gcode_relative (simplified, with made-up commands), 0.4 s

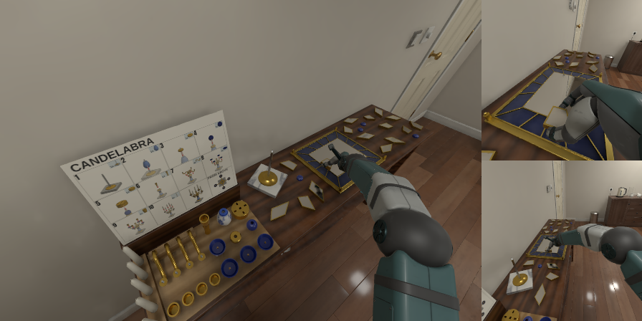R 652 541 873, -5 58 -81, 100 1 -5, 26, tips 15 17 124, 15 73 125, 6 45 63. Base. Head 57 46. Camera -17 241 1514, 38 59 -72, 84 -54 0

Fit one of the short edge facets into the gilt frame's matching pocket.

G91 G1 X-0.3 Y2.7 Z-8.7 A-0.5 B0.2 C0.4 S11.4
M100 (base) -0.1 0.0 0.0
